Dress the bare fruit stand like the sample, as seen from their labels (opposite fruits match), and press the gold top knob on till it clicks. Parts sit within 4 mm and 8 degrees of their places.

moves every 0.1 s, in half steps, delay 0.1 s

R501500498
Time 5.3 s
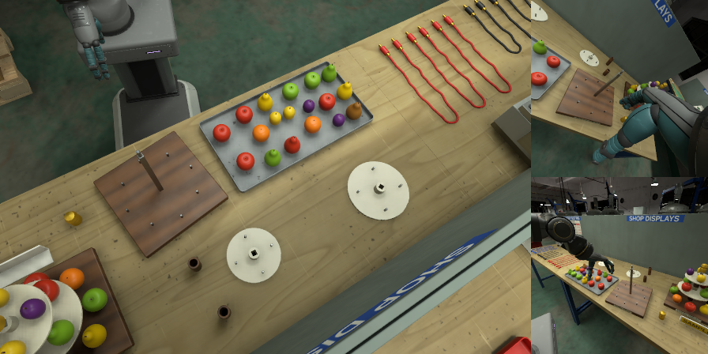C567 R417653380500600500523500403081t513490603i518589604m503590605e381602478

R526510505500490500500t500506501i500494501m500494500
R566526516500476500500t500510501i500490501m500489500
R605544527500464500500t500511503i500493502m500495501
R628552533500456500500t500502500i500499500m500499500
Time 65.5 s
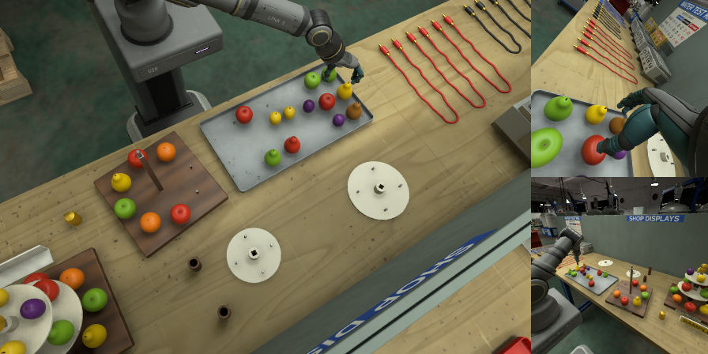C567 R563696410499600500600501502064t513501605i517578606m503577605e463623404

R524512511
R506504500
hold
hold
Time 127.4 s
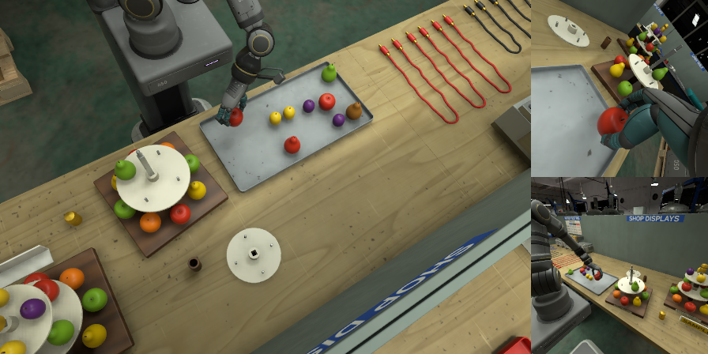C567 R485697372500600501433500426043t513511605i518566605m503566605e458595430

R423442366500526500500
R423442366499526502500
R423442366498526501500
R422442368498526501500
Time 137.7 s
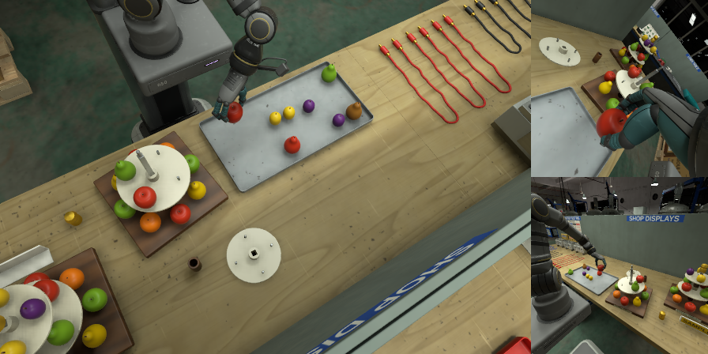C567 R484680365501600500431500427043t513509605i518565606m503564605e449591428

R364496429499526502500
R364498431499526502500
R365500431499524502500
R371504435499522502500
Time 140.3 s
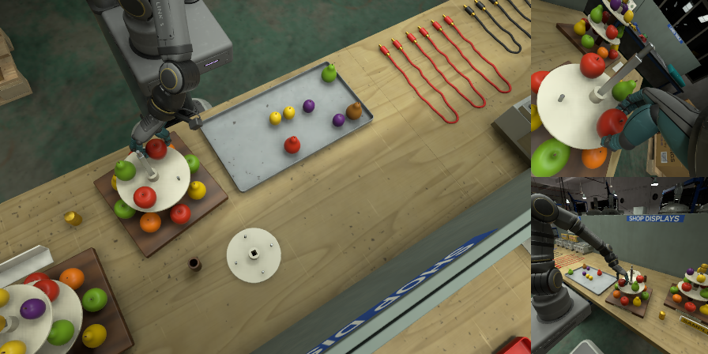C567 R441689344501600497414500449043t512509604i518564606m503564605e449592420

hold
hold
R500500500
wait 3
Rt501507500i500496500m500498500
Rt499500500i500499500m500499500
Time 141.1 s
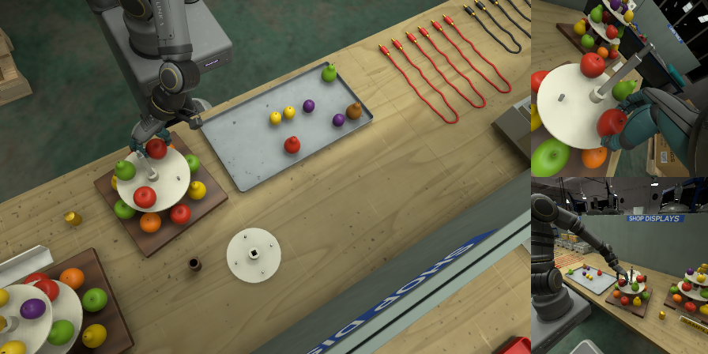C567 R441689344501600497414500449043t512509604i518565606m503564605e449592420

Rt500499500i500501500m500501500
Rt500499500i500502500m500502500
Rt500498500i500502500m500503500
R500494500t500497500i500503500m500503500
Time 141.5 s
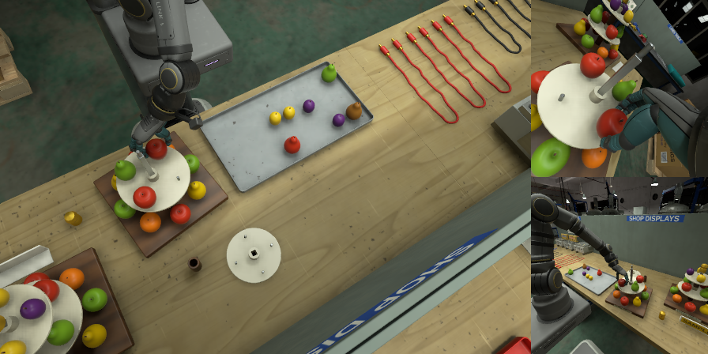C567 R441689344501600497414500449047t512507605i518567606m503566606e449592420

R500468500t500493500i500509500m500510500
R507442506500498500500t501494500i500510500m500510500
R539436530501490498500t501497500
R578448557500480500500
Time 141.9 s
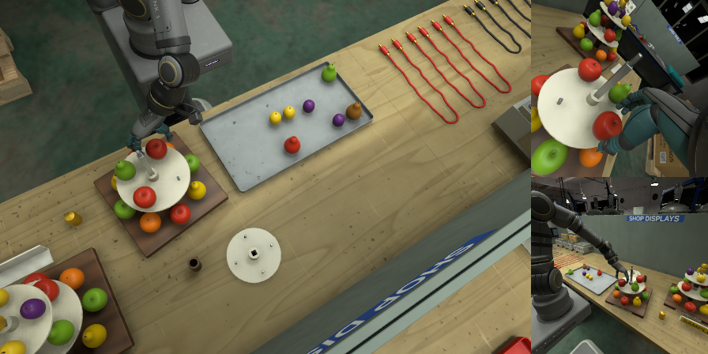C567 R442683344502600497414500449062t512501605i518576606m503576606e445591422

R609466578502470501500
R621476586502464501500
R623482588502462501500
R625486589502462501500
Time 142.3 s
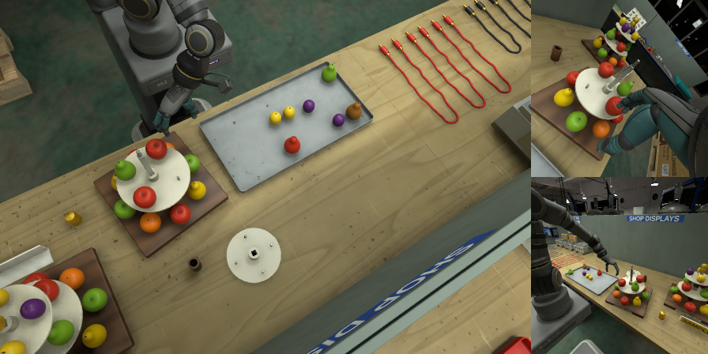C567 R459677357502600497424500435063t513501605i518577606m503577606e433589426

R624488591502462501500
R626490591502462501500
R626494591502460501500
R626500591502460501500
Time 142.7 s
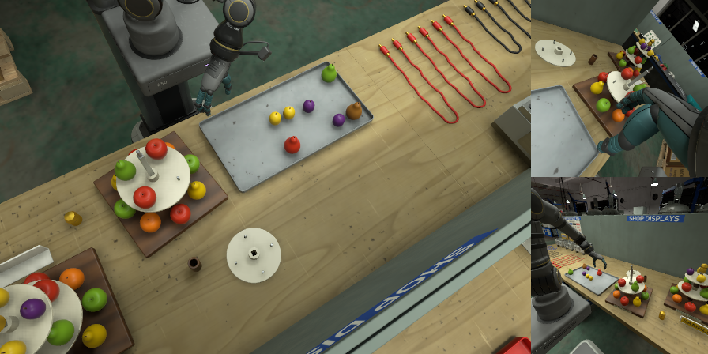C567 R480674372502600498440499420063t513501605i518577606m503577606e433588428

R627508589502462501500
R627512589502462501500
R625520589502462501500
R625526589502462501500
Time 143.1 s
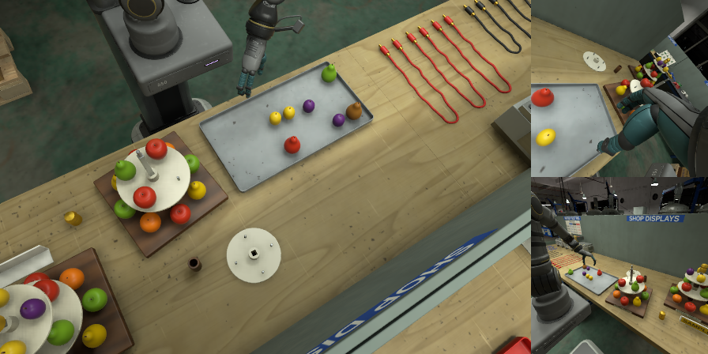C567 R502676387501600499459499409064t513501605i518577606m503577606e442589431

R623534588502462499500e579528538
R621538588502460499500
R620542585502460499500
R618544585500462500500
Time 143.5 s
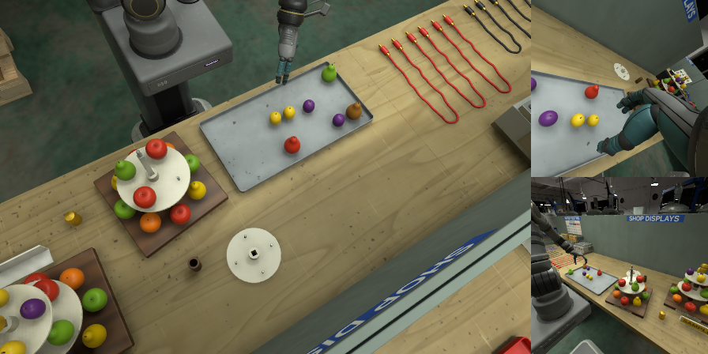C567 R522681403501600500481500402064t513501605i518577606m503577606e455594437

R620548585500462500500
R620548583500462500500
R619548581501462498500
R612548577502462499500
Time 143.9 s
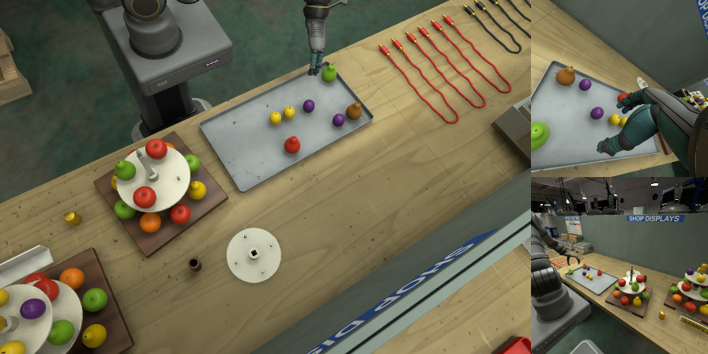C567 R543689417500600500502500400064t513501605i518577606m503577606e469602443

R594554566501466498500
R570554548500472500500
R542540528501482498500
hold
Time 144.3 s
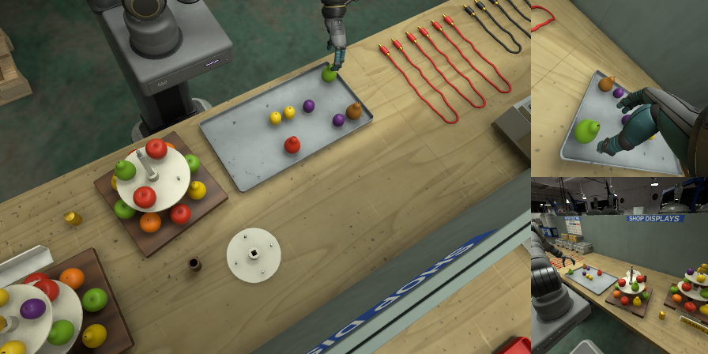C567 R558698428499600500521500402064t513501605i518577606m503577606e479614447

R506506502
hold
R499500498500500500500
hold
hold
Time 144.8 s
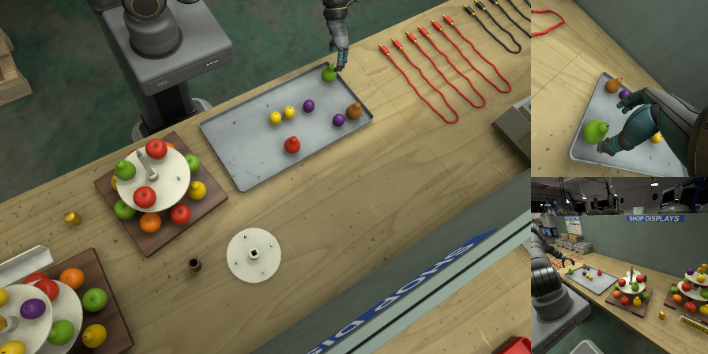C567 R559699429500600500523500403064t513501605i518577606m503577606e481616448

R499514496
R499530496
R499544496
R499546498
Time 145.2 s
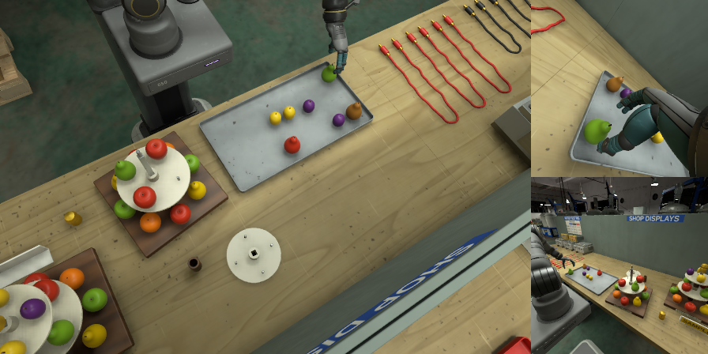C567 R559702429500600500523500403064t513501605i518577606m503577606e481617448

R499552498
R498554499
R499546498
R498534499
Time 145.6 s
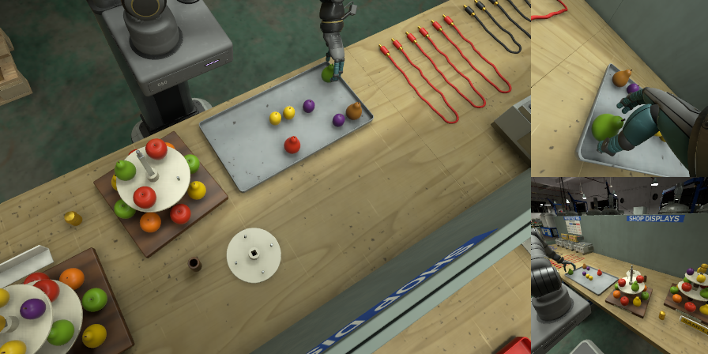C567 R559711429500600500523500403064t513501605i518577606m503577606e484621449

hold
R499508498
hold
hold
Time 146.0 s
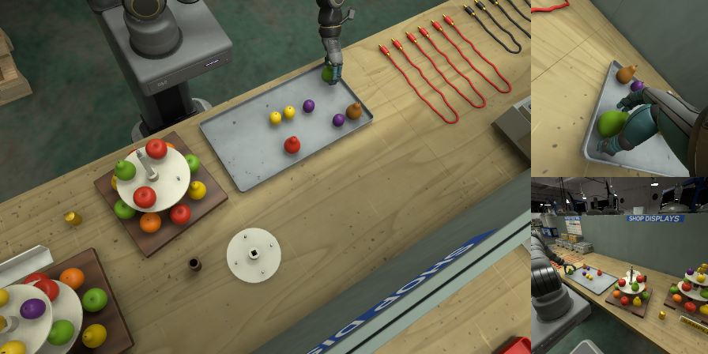C567 R559715429500600500523500403064t513501605i518577606m503577606e485624449

hold
Rt500502500m501497500
R498500499t500508500i500494500m501492500
Rt500511500i500490500m500488500
Rt500511500m500488500
Rt500510500i500491500m500488500
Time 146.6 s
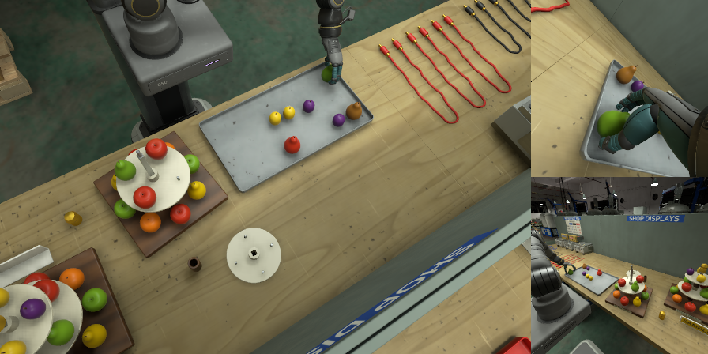C567 R559715429500600500523500403051t513507605i518572606m504570606e485624449

R501494498t500510500i500489500m500487500
R499466498t500497499i500487499m500500499
R494438492500502500500t500501499i500498499m500497498
R468424466500510500500t500509499i499498499m500497498
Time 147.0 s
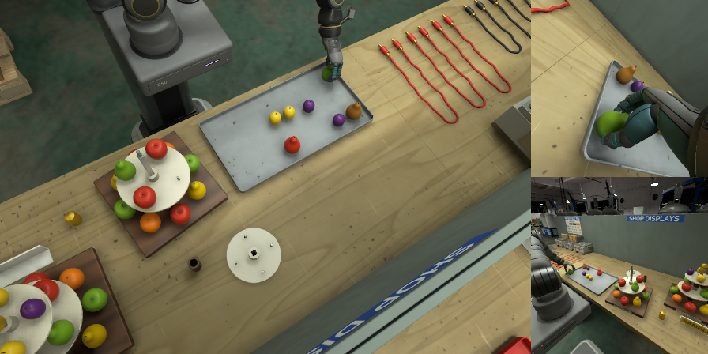C567 R559714429500600500523500403039t513510605i518562606m503562607e485623449

R437428437500520500500t501514499i499499499m500496499
R411444411500526500500t501510499m500497499
R395460398499530502500t500510499i500496499m500496499
R391470393499532502500t500510499i500495499
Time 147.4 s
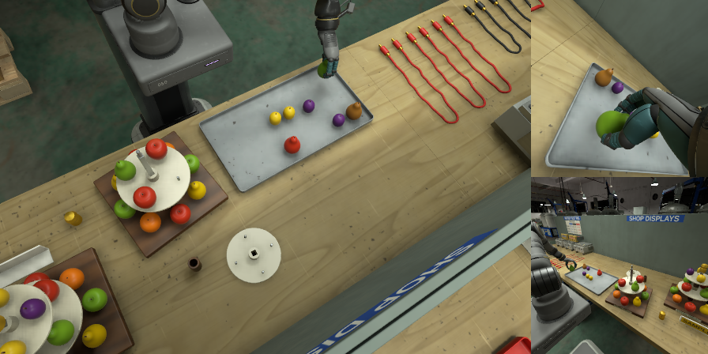C567 R551702421501600500515500401038t513512605i518564605m503562605e478612446

R389474392499534502500t500511499i500494499m500495499
R389472392499534502500t500513498i500493499m501494498
R389472392499534502500
R389472390500534500500
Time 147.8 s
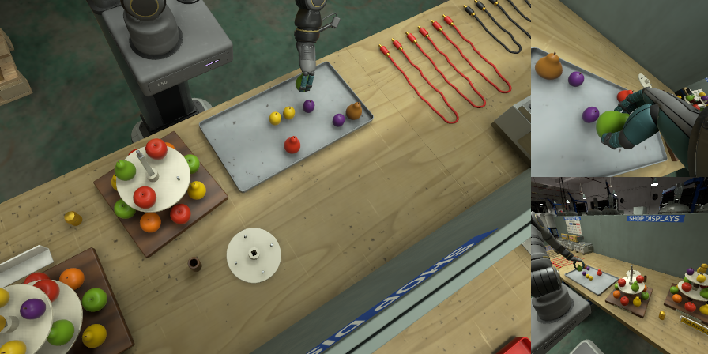C567 R533697403500600500496500400038t513512605i518563605m503562605e469603441

R391474393500534500500m500494499
R391474393500534500500
R391474393499532502500
R391474393499532502500
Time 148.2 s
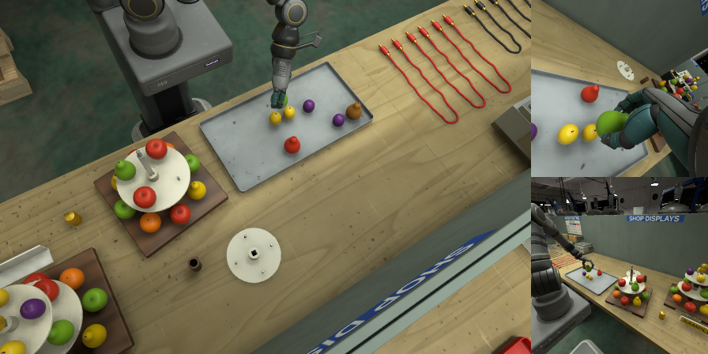C567 R515692385500600500477500403038t513512604i518563605m503562605e461597435

R391474393499532502500
R391474393500534500500
R391474393500534500500t500508499i499496499m500495498
R391474393500534500500
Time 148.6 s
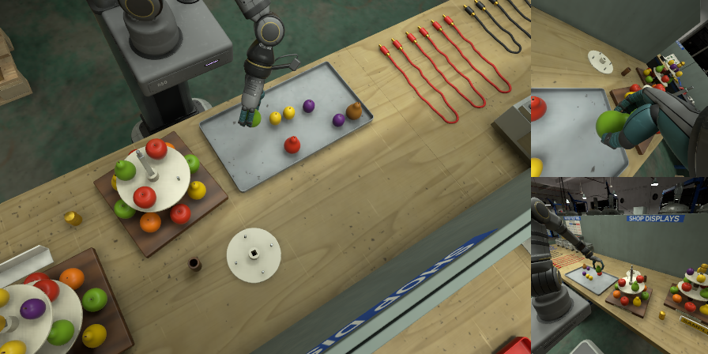C567 R497688368500600500459500409038t513512604i518563605m503562606e455593429

R390474395499532502500
R391474393499532502500i500496500m501496499
R391474393500532500500
R393476393500532500500
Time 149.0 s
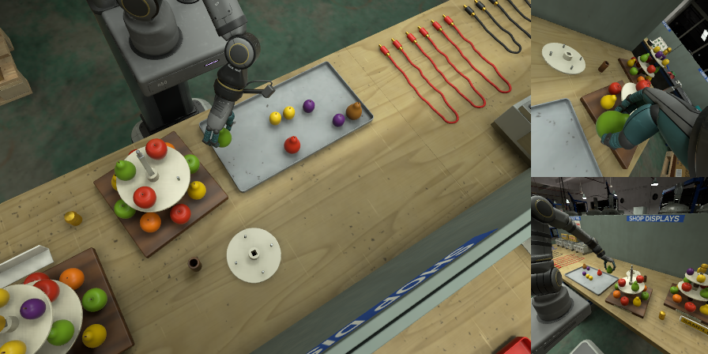C567 R478684350500600500442500418038t513512604i518563605m503562605e452593424

R397478399500532500500
R412494413499528502500t500510499i500495499m500495499
R430510431498522501500t500512499i500494499
R456514457498514499500
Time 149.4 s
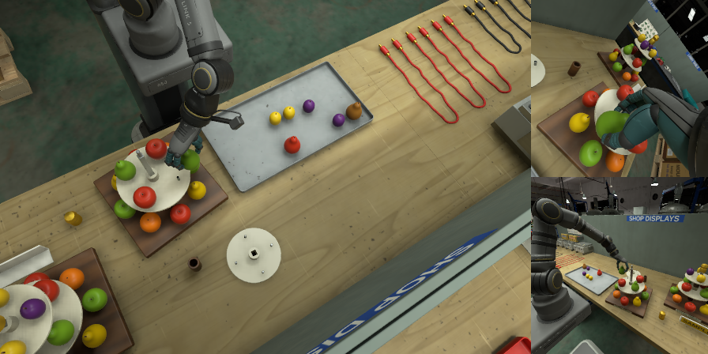C567 R461680333500600501428501431038t513512604i518563605m504562605e454595417

Rt500513498m500494498
Rt499509499i499496500m500495499
hold
R500500500i499496499
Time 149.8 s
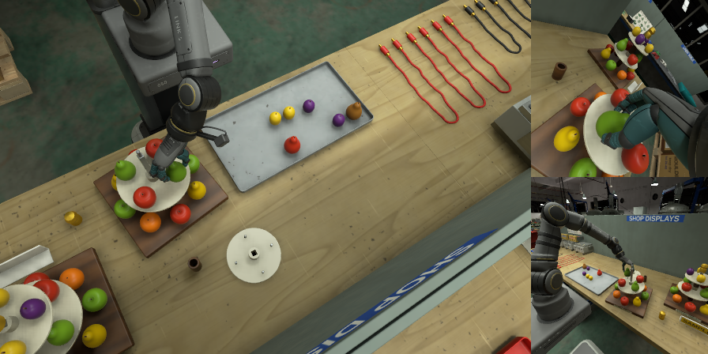C567 R456682327500600500424500435038t513512605i518563606m503562605e456598413

Rt500508499
R500502500498500499500
R500506500494500498500
R499510498
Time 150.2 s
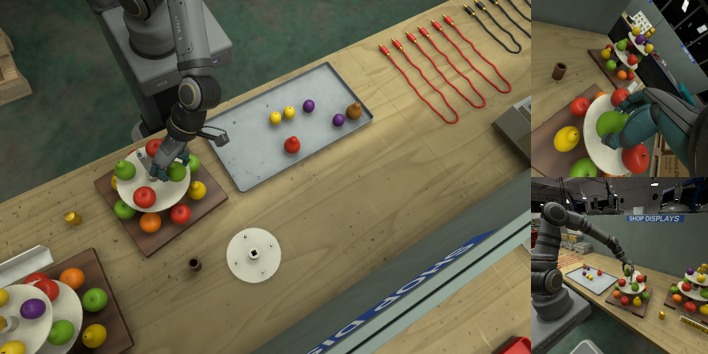C567 R456682327500600500424500435038t512512605i518563605m503562605e456598413

R499518498
R499520498498500499500
R498522499
R500520500
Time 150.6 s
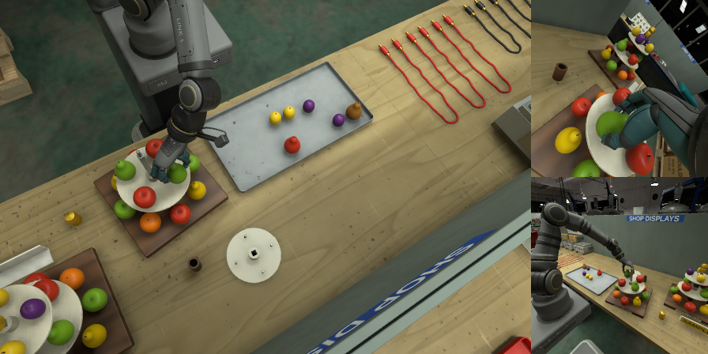C567 R456685327501600497424499435038t512512605i518563605m503562605e457598413

R500516500
R501512498
hold
hold
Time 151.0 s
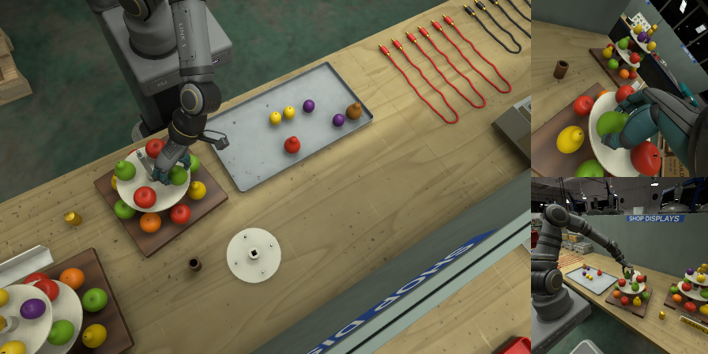C567 R456688327501600497424499435038t512512605i518563605m503562605e459599412

R500500500
hold
hold
R500498500t500505500i500498500m500497499
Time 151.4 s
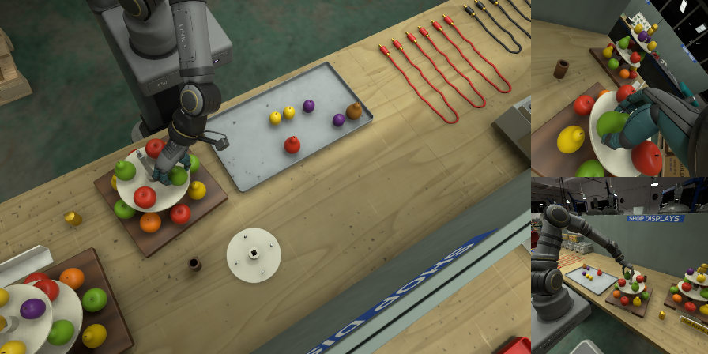C567 R456688327501600497424499435038t512512605i518563605m503562605e459599412

Rt500499500i500499500m500499500
Ri500501500m500501500
Rt500498500i500502500m500502500
Rt500498500i500503500m500503500
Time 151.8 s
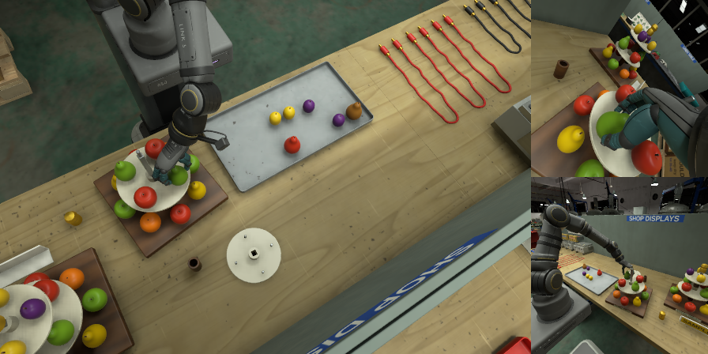C567 R456688327501600497424499435040t512510605i518564605m503562606e459599412

R499492498t500497500i500503500m500503500
R502464499t500493500i500508500m500510500
R513432497i500509500m501511500
R552416494497502497500m501508500
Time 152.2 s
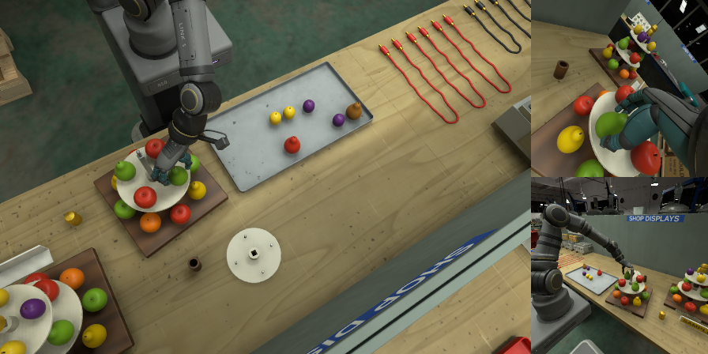C567 R456687327501600497424499435048t512507605i518568605m503567606e458599413

R593420486493502494500
R630434480490502491500t501500500
R646444476490502491500
R652448476488502490500
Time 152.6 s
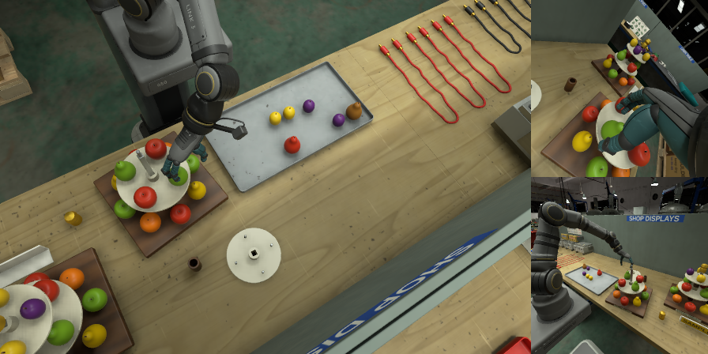C567 R468673325504600494423499436060t512503605i518575605m504575606e458598415

R652448476488504490500
R651450473488502490500
R643450465488502490500
R613458451490502491500
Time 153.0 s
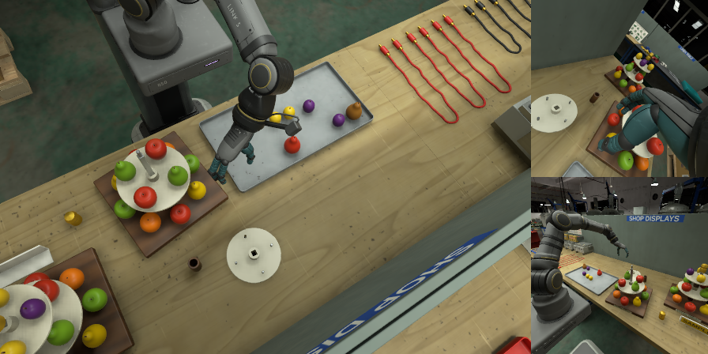C567 R494664321508599487422498438059t513503605i518575605m504575606e468605411

R578464435490502491500
R539474420490502491500
R485488405490500491500
R434500394489500489500
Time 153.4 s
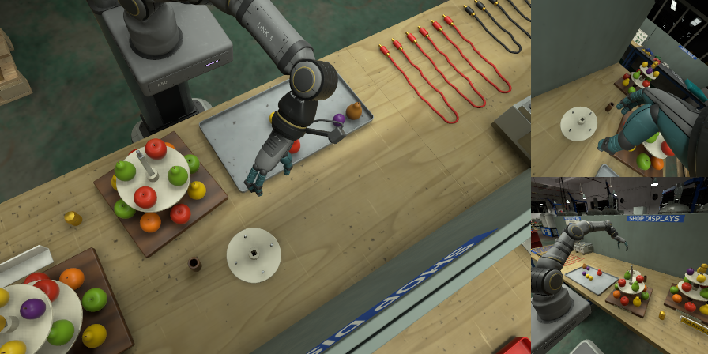C567 R511658312512598482421498439059t513503605i518575605m504575606e474620399

R395510392489502489500
R377516397487502488500
R370520400486502490500
R368518401486502490500
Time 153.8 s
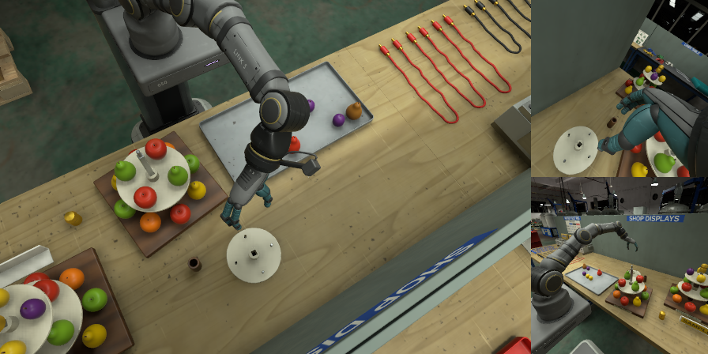C567 R497659294518595476420500440059t513503605i518575605m504575606e469623391

R365520402486504492500
R367520403486504492500
R367522403486502492500
R366524407488502490500
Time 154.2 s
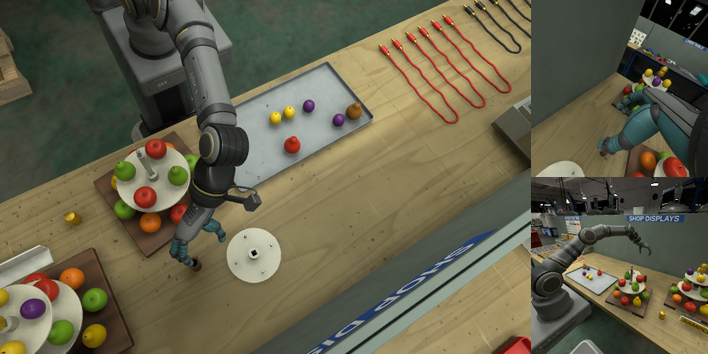C567 R476663277522592469419500441059t513503605i518575605m504575606e460623384

R364532421488502490500
R374538446486504490500
R418542498488502492500
R466542549490502493500
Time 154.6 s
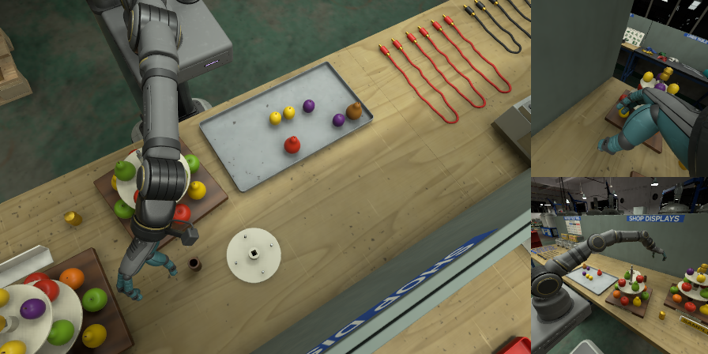C567 R454668263527589463418500442059t513503605i518575605m504575606e449628376

R506546585489502495500
R529568597490502493500
R542594597490504493500
R550618582490504491500
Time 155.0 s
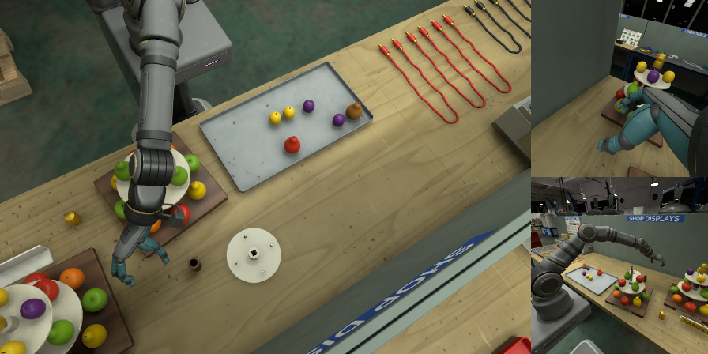C567 R451676273530585456418499443059t513503605i518575605m504575606e455616386

R550628566491504493500
R544618543491502493500
R534600528493502496500
R519562514495502496500
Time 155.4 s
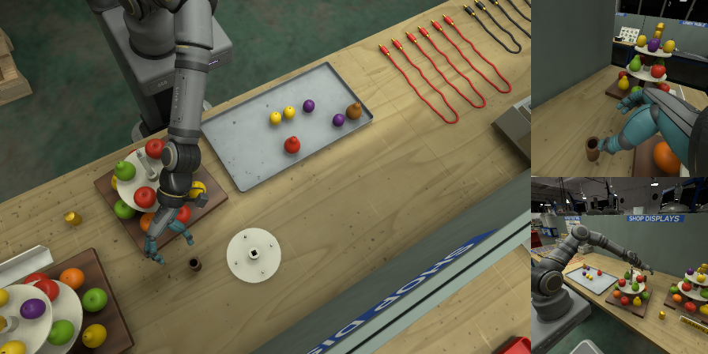C567 R460696285533581451417500444059t513503605i518575605m504575606e469621393

hold
hold
R500502500
hold
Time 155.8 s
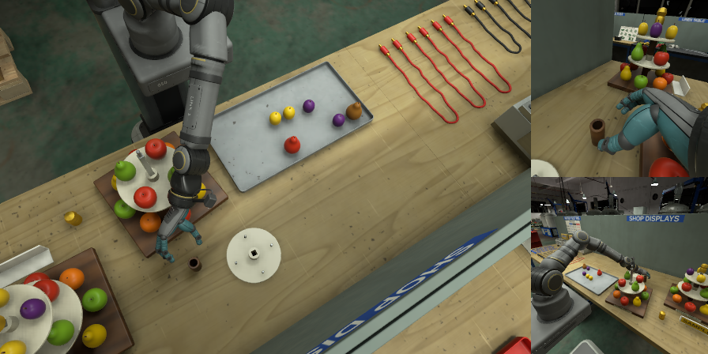C567 R462704287534579448416500445059t513503605i518575605m504575606e474627393

R500500500
hold
R500500500500504500500t500503500i500497500m500497500
R505500504500520500500t500504500i500495500m500495500
R511500505500536500500t500504500i500495500
R511500505500532500500t500504500i500495500m500495500
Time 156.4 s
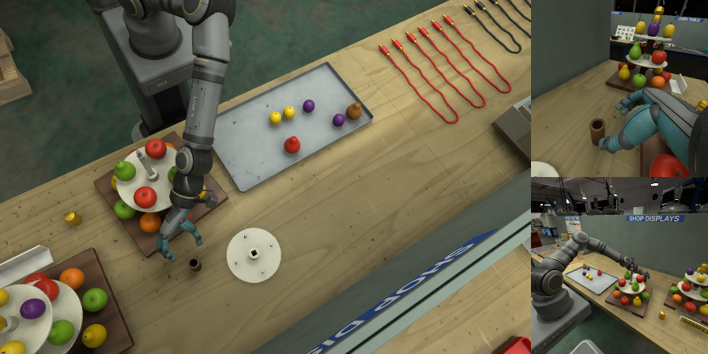C567 R462704287531579447413500450053t513506605i518572605m504572606e475628394

Rt500504500
Rt499500500i500499500m500499500
Rt500505500i500496500m500498499
R500498500t500502500i500499500m500499500
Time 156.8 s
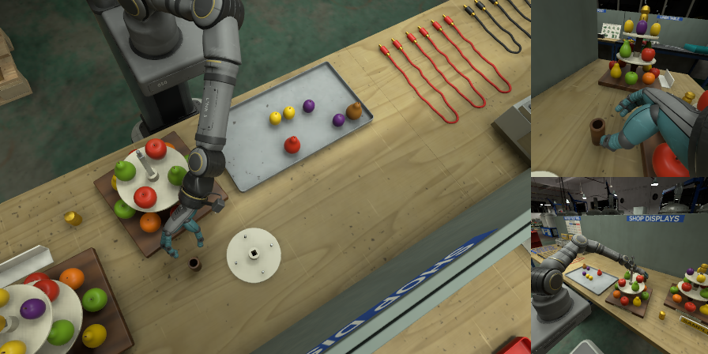C567 R463704288524579444408500460047t513509605i518568605m504569606e479633396

Rt500504500i500498500m500498500
Rt499500500i500501500m499500500
R501502498
R503516488t500499500m500501500
R508532477i500501500
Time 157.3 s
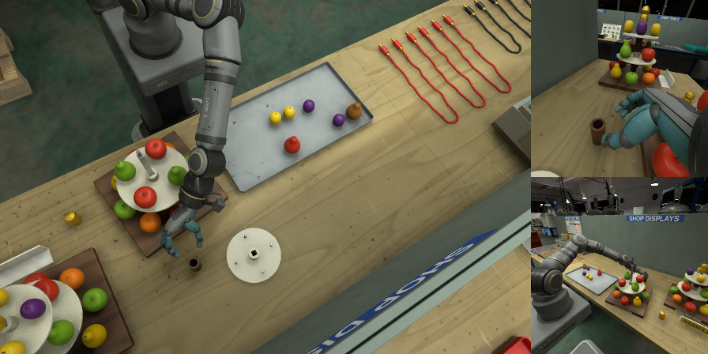C567 R464704287524579444408500460043t512511605i518567605m503567605e479633396

R510544470
R513546468
R509536474
R507526481
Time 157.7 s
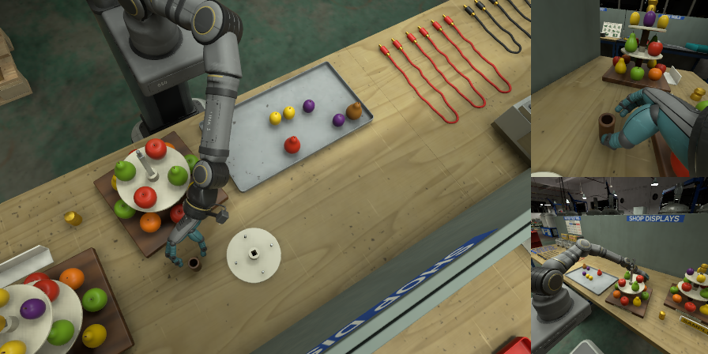C567 R466711283524579444408500460044t513511605i518567605m503568605e478639392

hold
R501506496
hold
hold
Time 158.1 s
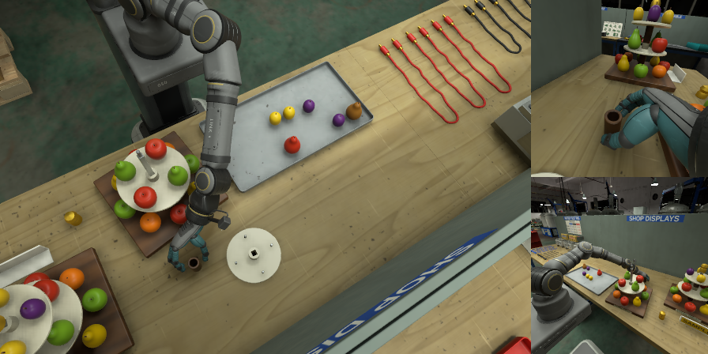C567 R466713281524579444408500460044t513511605i518567605m504568605e478643390

R498500499i500499500m500499500
Rt500506500i500494500m500494500
R499502498t500512500i500488500m500488500
Rt500512500i500488500m500488500
Rt500512500i500487500m500487500
Rt500506500i500498500m500494500
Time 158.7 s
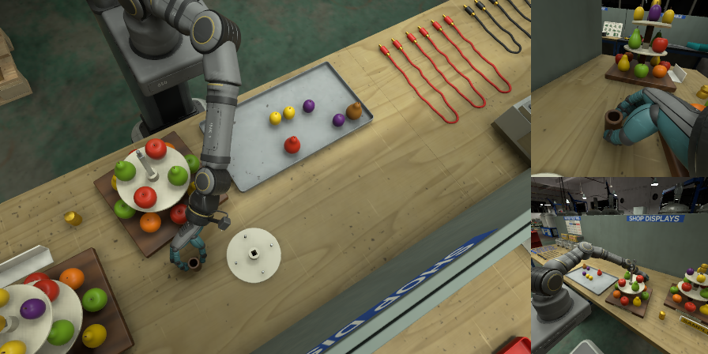C567 R466714281524579444408500460025t513520605i518558606m504558606e478644390

Rt500504499i500498499m500500499
R500500500t501509497i500495498m500499498
R500494500t501514496i500491497m500497498
R500470500m500496498
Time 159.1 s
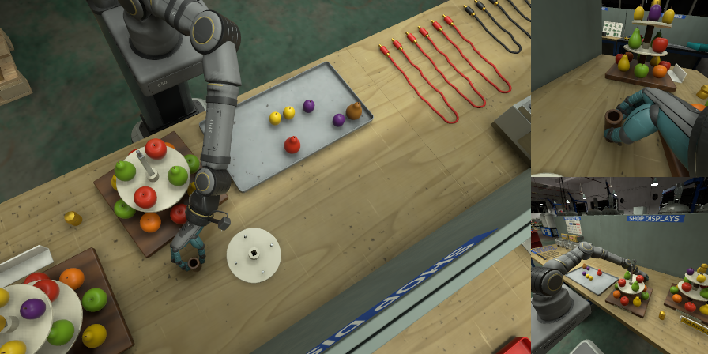C567 R466714281524579444408500460023t513520605i518556606m503556606e478644390

R497438503500502500500t501514496i499490497m500495498
R493402510500506500500
R488378522500512500500
R479368540500516500500
